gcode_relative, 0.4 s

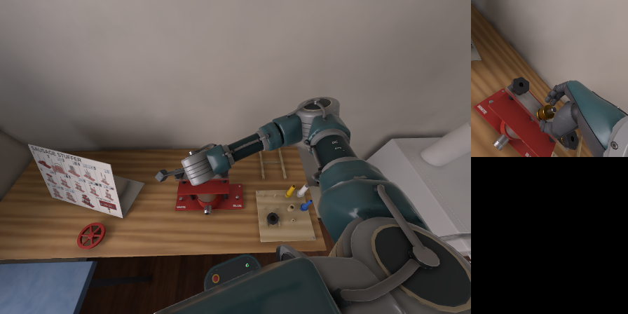R 462 -5 276, 1 -1 -100, 100 -7 1, 39, tips 15 20 124, 24 73 125, 6 74 125, -10 41 63, -22 40 57. Base. Camera 121 -26 839, 53 -18 -83, -33 -94 0

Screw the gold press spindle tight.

G91 G1 X-0.2 Y0.2 Z-0.4 A0.0 B0.5 C45.5 S38.8
M100 (ring) 0.0 -0.4 2.9
M100 (little) 0.9 -0.2 1.1
